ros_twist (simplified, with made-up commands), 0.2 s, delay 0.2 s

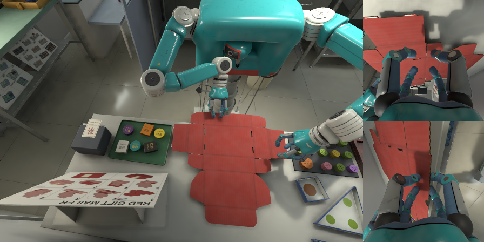R 362 -95 68, 64 1 -77, -56 69 -45, 23, tips 0 -17 123, 19 0 123, 0 20 123, -21 0 123. L 532 149 111, -1 -34 -94, 69 68 -25, 39, tips 0 27 123, 27 0 123, 0 -26 123, -27 0 123. Base. Camera 815 -180 732, -52 -9 -85, -11 99 -4

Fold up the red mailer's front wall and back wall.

right_twist: {linear: {x: -0.005, y: 0.000, z: 0.023}, angular: {x: 0.00, y: 0.00, z: 0.00}}
right_gripper: {position: 0.008}
right_thumb: {thumb_x: 0.000, thumb_y: 0.015, thumb_z: 0.000}
right_index: {index_x: -0.005, index_y: 0.000, index_z: -0.001}
right_middle: {middle_x: 0.000, middle_y: -0.015, middle_z: -0.002}
right_ring: {ring_x: 0.013, ring_y: 0.000, ring_z: 0.000}
left_twist: {linear: {x: 0.000, y: 0.000, z: 0.000}, angular: {x: 0.00, y: 0.00, z: 0.00}}
left_gripper: {position: 0.040}
left_thumb: {thumb_x: 0.000, thumb_y: 0.000, thumb_z: 0.000}
left_index: {index_x: 0.000, index_y: 0.000, index_z: 0.000}
left_middle: {middle_x: 0.000, middle_y: 0.000, middle_z: 0.000}
left_ring: {ring_x: 0.000, ring_y: 0.000, ring_z: 0.000}
cmd_vel: {linear: {x: 0.000, y: 0.000}, angular: {z: 0.00}}
